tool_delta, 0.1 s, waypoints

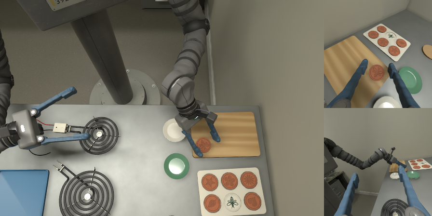R -236 598 194, 93 7 36, 35 13 -93, 124. L 153 772 136, 44 72 -54, -78 0 -63, 65. Camera 826, 0 94 33, 100 0 0

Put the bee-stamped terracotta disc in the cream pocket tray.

R500500500 L491502508500500500500
